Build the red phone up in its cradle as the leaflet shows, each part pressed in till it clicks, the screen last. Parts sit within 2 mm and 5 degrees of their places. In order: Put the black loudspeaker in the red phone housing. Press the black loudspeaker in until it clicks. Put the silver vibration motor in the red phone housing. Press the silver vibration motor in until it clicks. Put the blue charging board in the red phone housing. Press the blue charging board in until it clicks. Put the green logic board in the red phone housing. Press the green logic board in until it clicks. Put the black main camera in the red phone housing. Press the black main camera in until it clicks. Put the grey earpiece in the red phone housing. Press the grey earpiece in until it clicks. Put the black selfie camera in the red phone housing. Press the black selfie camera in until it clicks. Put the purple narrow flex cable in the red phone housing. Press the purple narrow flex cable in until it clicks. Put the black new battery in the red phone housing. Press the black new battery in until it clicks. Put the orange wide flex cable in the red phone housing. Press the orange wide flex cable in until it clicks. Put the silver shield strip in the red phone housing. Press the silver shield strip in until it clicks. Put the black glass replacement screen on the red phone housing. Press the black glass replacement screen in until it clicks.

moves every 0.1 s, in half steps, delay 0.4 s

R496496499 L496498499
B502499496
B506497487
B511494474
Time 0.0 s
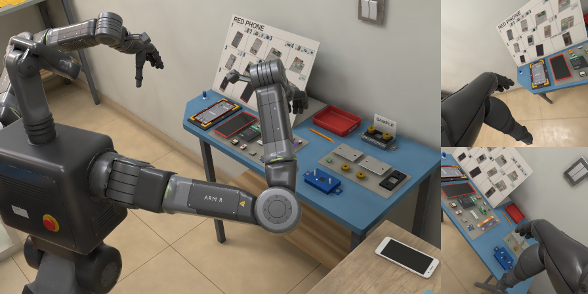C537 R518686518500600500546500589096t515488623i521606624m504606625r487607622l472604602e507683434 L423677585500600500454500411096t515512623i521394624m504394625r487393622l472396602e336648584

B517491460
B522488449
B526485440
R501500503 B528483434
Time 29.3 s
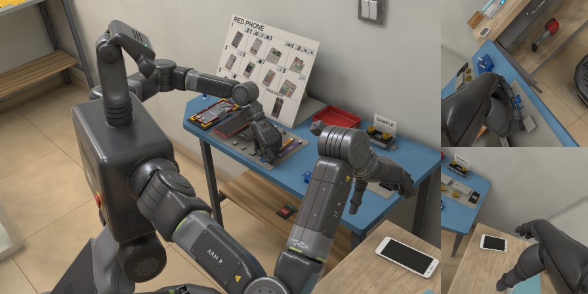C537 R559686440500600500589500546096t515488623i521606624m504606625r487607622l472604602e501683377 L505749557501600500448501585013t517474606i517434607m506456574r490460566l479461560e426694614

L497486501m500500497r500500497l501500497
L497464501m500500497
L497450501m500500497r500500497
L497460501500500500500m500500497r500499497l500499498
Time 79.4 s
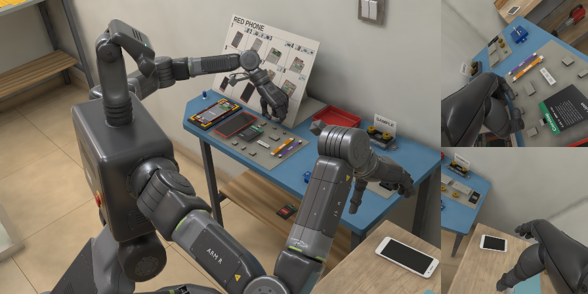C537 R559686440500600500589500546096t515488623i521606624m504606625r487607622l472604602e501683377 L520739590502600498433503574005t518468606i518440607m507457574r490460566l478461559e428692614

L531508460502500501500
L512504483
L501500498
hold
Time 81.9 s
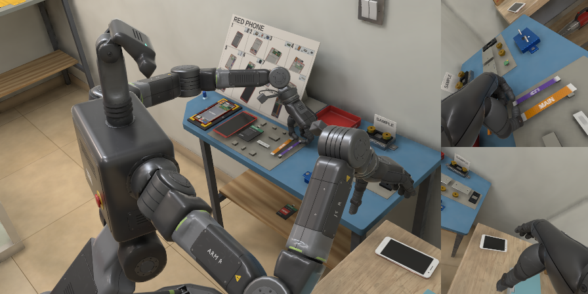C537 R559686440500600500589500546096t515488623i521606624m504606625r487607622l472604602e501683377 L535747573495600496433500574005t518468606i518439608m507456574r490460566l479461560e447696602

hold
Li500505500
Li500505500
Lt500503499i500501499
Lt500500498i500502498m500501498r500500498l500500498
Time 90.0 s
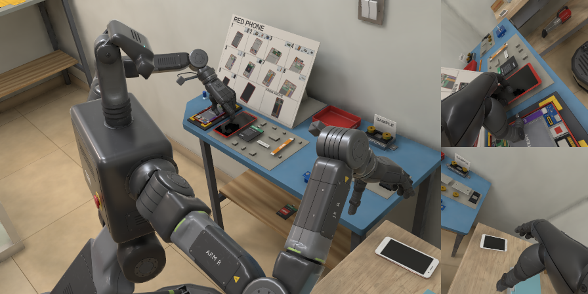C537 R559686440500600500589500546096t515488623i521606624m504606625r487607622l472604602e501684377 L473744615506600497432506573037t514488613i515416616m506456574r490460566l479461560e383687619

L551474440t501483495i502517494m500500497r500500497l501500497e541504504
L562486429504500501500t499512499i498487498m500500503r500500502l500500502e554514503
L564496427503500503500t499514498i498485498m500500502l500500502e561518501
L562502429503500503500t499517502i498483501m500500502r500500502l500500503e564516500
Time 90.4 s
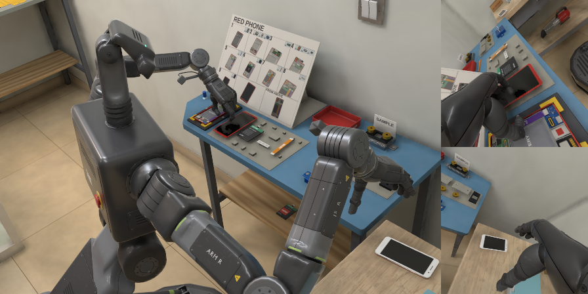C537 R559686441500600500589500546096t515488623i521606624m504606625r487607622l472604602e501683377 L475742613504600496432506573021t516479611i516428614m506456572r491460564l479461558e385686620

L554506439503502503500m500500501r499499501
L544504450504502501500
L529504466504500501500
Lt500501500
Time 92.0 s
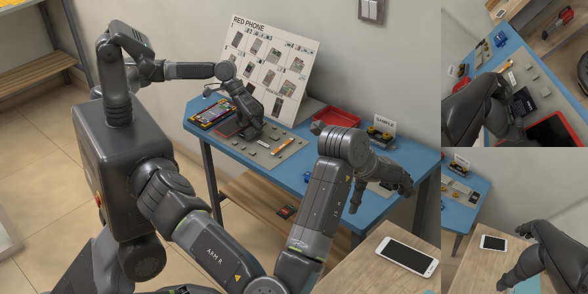C537 R559686440500600500589500546096t515488623i521606624m504606625r487607622l472604602e501683377 L494745590501600499434501575034t515487610i515420611m506456574r490460566l479461560e404692619

hold
Lt501495497
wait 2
Lt499500501i500503500
Lt499498501i500507499m500500498r500500498l500500498
Lm500500497r500500497
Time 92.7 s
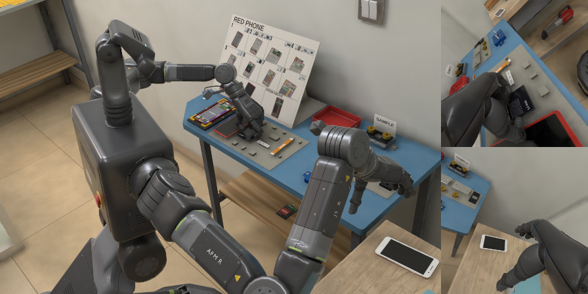C537 R559686440500600500589500546096t515488623i521606624m504606625r487607622l472604602e501683377 L494746590501600499434501575032t516485608i515419610m506456574r490460566l479461560e404693619

L498496499i501505499m500500497l501500497
L497490501t500496499m500500497r500500497
L499478502m500500497r500500497l501499497
L500462500498500499500t500495499m500500497
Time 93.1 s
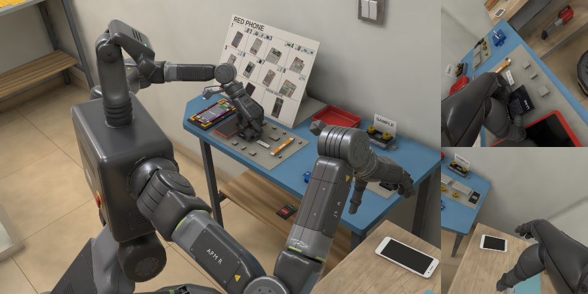C537 R559686440500600500589500546096t515488623i521606624m504606625r487607622l472604602e501683377 L494746590501600499434501575031t516484608i515420610m506456574r490460566l479461559e404693619

L498462499m500500497r500500497l500500498
Lm500500497l500500498
L497492501m500500497r500499497l500500498
hold
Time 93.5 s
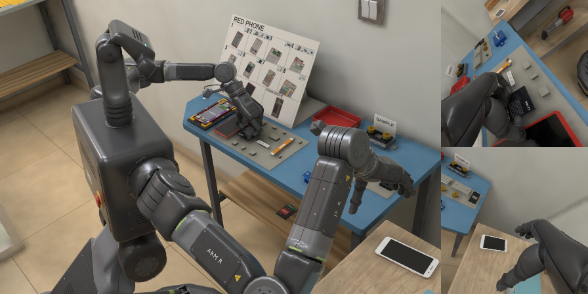C537 R559686441500600500589500546096t515488623i521606624m504606625r487607622l472604602e501683377 L495743590501600499434501575031t515485609i516421610m506456569r490460561l479460555e404692619

Lt501495499m500499498r500499498l500499498
hold
hold
L487494512m500499499r500499499l500499499
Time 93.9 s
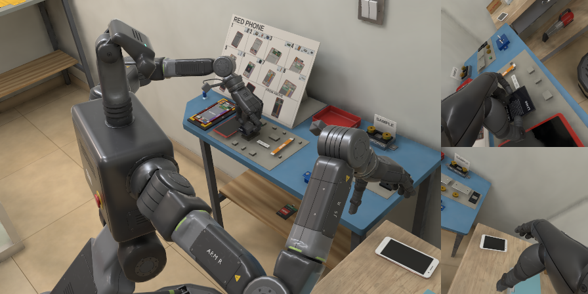C537 R559686440500600500589500546096t515488623i521606624m504606625r487607622l472604602e501683377 L494740590501600499434502575031t515485609i516421610m506456565r490459558l479460553e404691619

L475490527
L460488547502500501500
L449490560r499499499
L438494571
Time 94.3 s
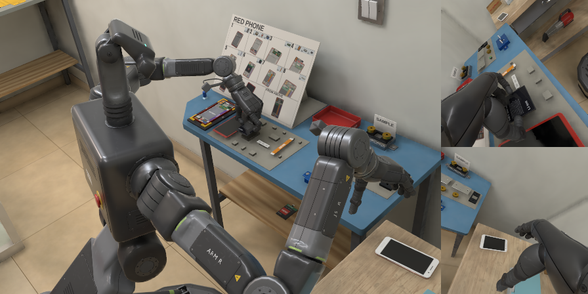C537 R559686440500600500589500546096t515488623i521606624m504606625r487607622l472604602e501683377 L494740590501600499434502575031t516485608i516421610m506455564r490459557l478459551e403691620

L434496578e438476501
L431498579500498500500e443476499
L431498579e448480496
L432500578e455484495
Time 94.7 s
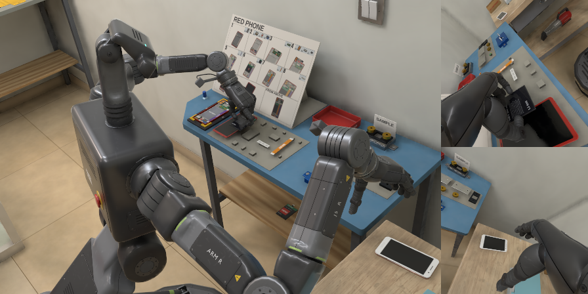C537 R559686440500600500589500546096t515488623i521606624m504606625r487607622l472604602e501683377 L488738598501600500434501575032t516485608i516421610m506454563r490458556l478458551e397689620

L434502578501500503500e462484495
L445512565e472486496
L456526550e482494498
L475530529e492504497
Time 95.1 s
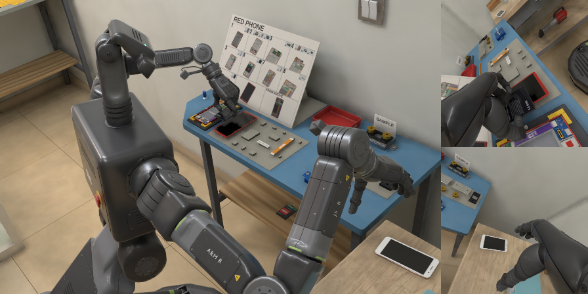C537 R559686441500600500589500546096t515488623i521606624m504606625r487607622l472604602e501683377 L472738615501600499433501574032t516485608i516421610m506454563r489457556l478458551e382684619

L489526513502498501500e500504500
L497516503e502500501
Le500502500
L500498500
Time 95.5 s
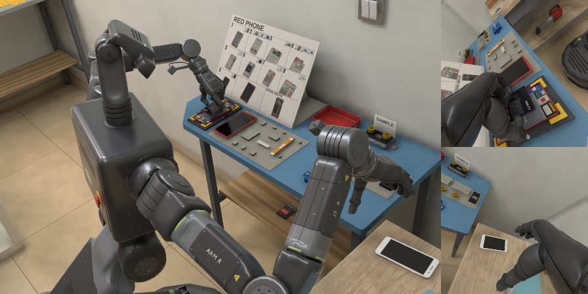C537 R559686441500600500589500546096t515488623i521606624m504606625r487607622l472604602e501684377 L462741627500600500433500574032t516485608i516421610m506454563r489457556l478458551e378682618

hold
hold
L503502499
L503506499498502499500t500497500
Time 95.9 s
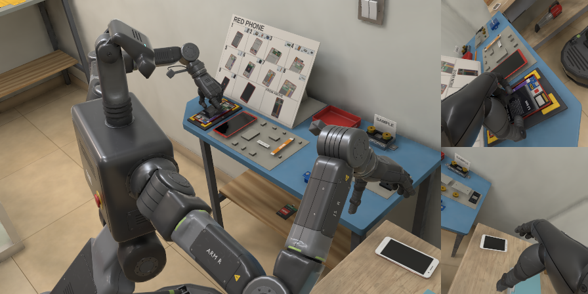C537 R559686441500600500589500546096t515488623i521606624m504606625r487607622l472604602e501683377 L461744628500600501433500574032t516485608i516421610m506454563r489457556l478458551e378683618

Lt500499500i500501500
L500500500t500501501i500499501
Lt500502502i500498502
Li500497504
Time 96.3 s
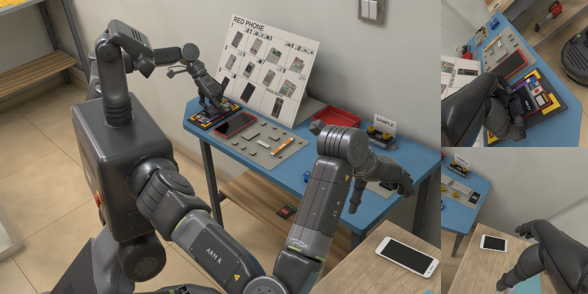C537 R559686441500600500589500546096t515488623i521606624m504606625r487607622l472604602e501683377 L461745628500600500433500574032t516485608i516421610m506454563r489457556l478458551e379683618

Lt500502502
L501500498t499503504i500497504
L506494496i500495505
L512488490498500499500t499502504i500494505
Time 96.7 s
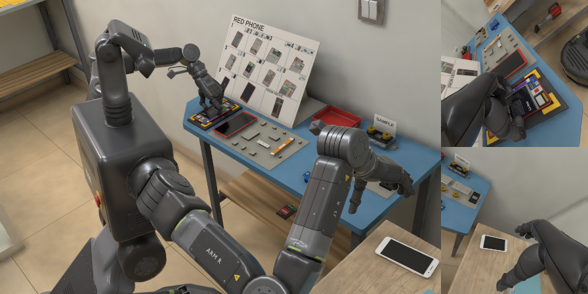C537 R559686441500600500589500546096t515488623i521606624m504606625r487607622l472604602e501683377 L462745628500600500433500574033t516486610i516420612m506454563r489457556l478458551e379683618

L525488479496500499500t498502503
L532490471497500497500t500501501i499496502
L531496473497500497500i499499499m500501503r500501502l500501502
L522498480t501501500i499501498m500502507r500501503l500501503
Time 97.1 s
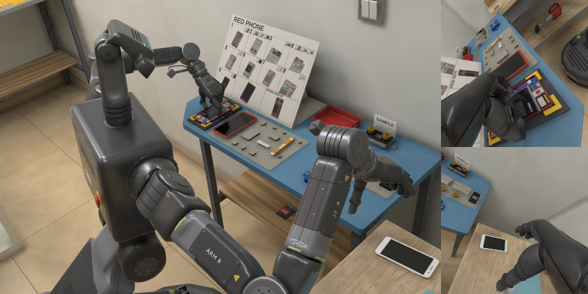C537 R559686441500600500589500546096t515488623i521606624m504606625r487607622l472604602e501683377 L462743627501600499433501574037t515488614i516418617m506454563r489457556l478458551e379683619

L512500490m500502507r500502507l501502506
Lm500501507l501501504
Li500500499m500500505r500500503l500500503
L498498499r500500502l500500502
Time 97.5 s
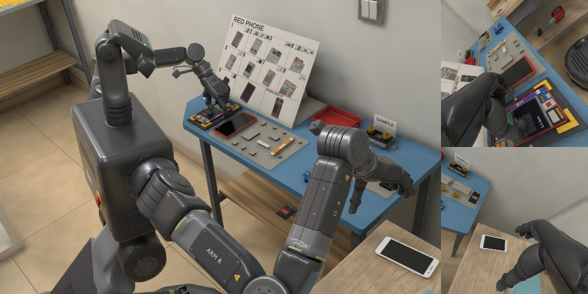C537 R559686440500600500589500546096t515488623i521606624m504606625r487607622l472604602e501683377 L468743622502600497433504574039t515489615i515415618m506456566r490458557l478459552e382685619

Lr500500502
L498502499r501501503l501500502
L497508501r500500502
L496518501501498498500l501500501
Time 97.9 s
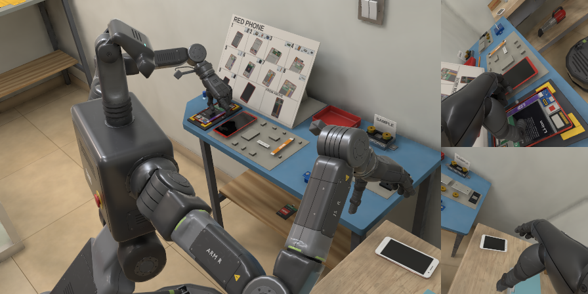C537 R559686441500600500589500546096t515488623i521606624m504606625r487607622l472604602e501683377 L469743622502600497433504574039t515490615i515416616m506457574r490459563l478460557e383685619

L494532500r500500501
L492538499l500501501
L494536498497502501500t500502501
Lt501504503
Lt502505503
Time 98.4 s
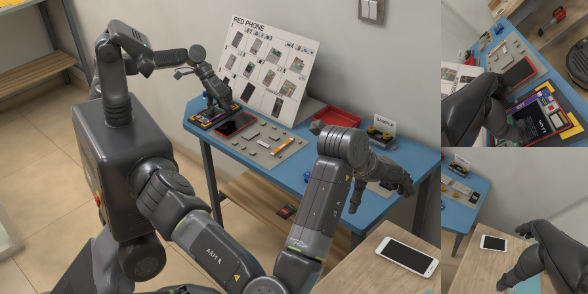C537 R559686440500600500589500546096t515488623i521606624m504606625r487607622l472604602e501683377 L469744622503600498432504574038t515489615i515416616m506457574r490460566l479460559e382685619

Lt503505504
L498528499t503500500i500503496
L498508499t503492494i501508491
L504484495494500500500t504488494i502512492
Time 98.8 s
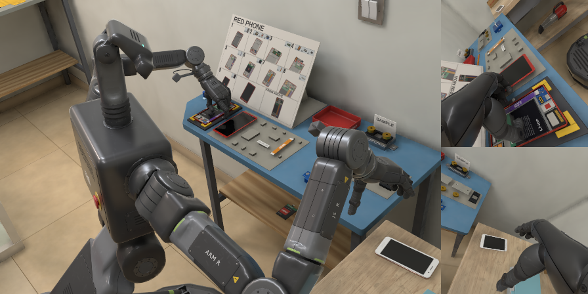C537 R559686440500600500589500546096t515488623i521606624m504606625r487607622l472604602e501683377 L468745622503600500432502574037t513488613i515416616m506457574r490460566l478461560e381685619

L533468474i502511495
L561460454498498499500t501493498i501509499
L583476434500498500500t501492499e566514507
L593488429i500505501e577516504
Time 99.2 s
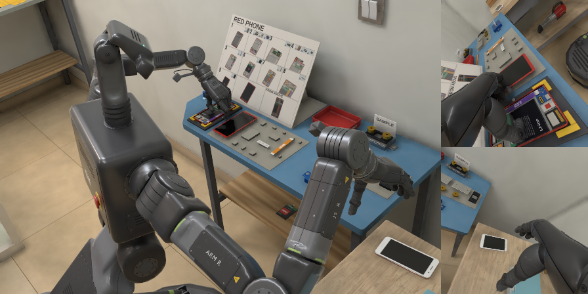C537 R559686440500600500589500546096t515488623i521606624m504606625r487607622l472604602e501683377 L468745622502600499433502574030t515484610i516422610m506457574r490460566l478461560e382685619

L596498428500498500500i500502500e585518501
L595498430500498500500t499500498i501508497m500500499r500500499l501500499e589520496
L595498430502498501500t499504500i500503500m500500501r500499500l501500500e593516491
L596498428t500499501m500500501e592512486
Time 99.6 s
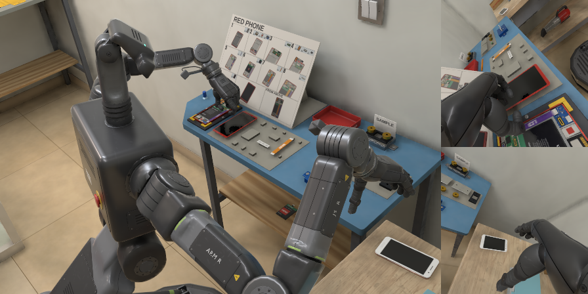C537 R559686440500600500589500546096t515488623i521606624m504606625r487607622l472604602e501683377 L481740613502600498432503573014t517474606i517432608m506457574r490460566l478461560e392687620

L594498428502498501500t501493498i501506498m500500499r500500499l500500499
L591498429t501499500i500499500m500499500r500501500l499500500
L590500432501496498500t500499500l499500500
L584506437501496498500m500500501r500500501l500500501
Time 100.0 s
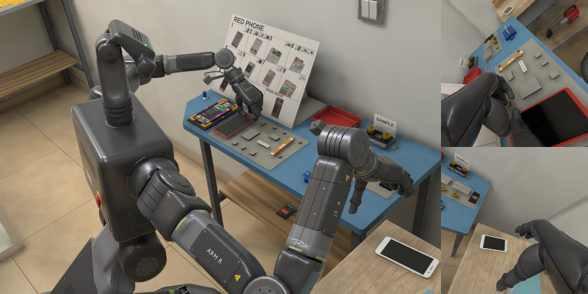C537 R559686441500600500589500546096t515488623i521606624m504606625r487607622l472604602e501683377 L500739599501600498431502572011t517473606i518437607m506457574r490460566l479461559e411691619

L570508447t500500501
L551510459502498501500
L527506478
hold
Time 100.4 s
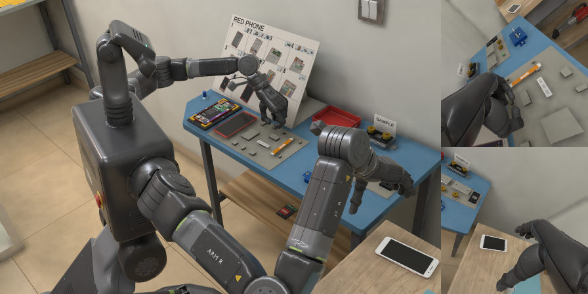C537 R560686440500600500589500546096t515488623i521606624m504606625r487607622l472604602e501684377 L517740587500600499430501571008t518470606i518438607m506456574r490460566l478461559e425692615

hold
hold
hold
hold
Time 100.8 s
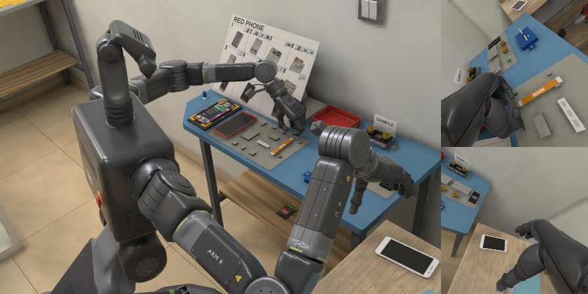C537 R560686440500600500589500546096t515488623i521606624m504606625r487607622l472604602e501683377 L529742578500600500429500570008t518469606i518436608m506457574r490460566l479461560e437694609

hold
L497500503
hold
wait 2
L498508495494500504500e508498494
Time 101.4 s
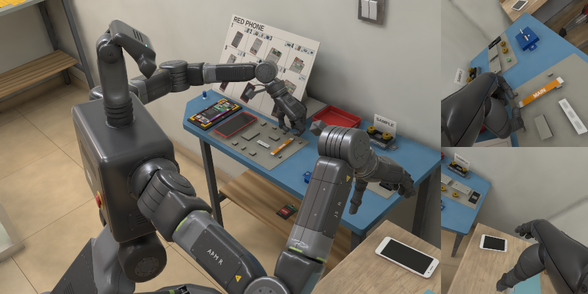C537 R560686440500600500589500546096t515488623i521606624m504606625r487607622l472604602e501683377 L529742578500600500429500570008t518469606i518436608m506457574r490460566l479461560e437694609

L499520491490502509500
L498524493493502508500
L498520499
L497510501
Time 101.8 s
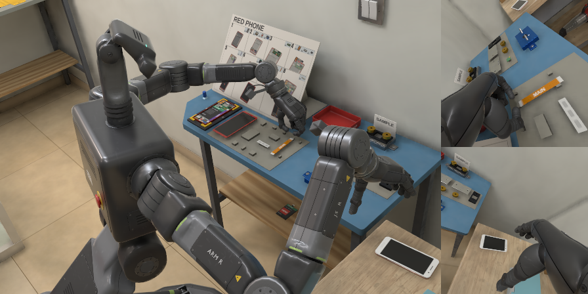C537 R559686440500600500589500546096t515488623i521606624m504606625r487607622l472604602e501683377 L529742579500600499429500570008t518469606i518436608m506457574r490460566l479461560e437694609

L497504501
hold
L497500501
Lt500497500i500503500
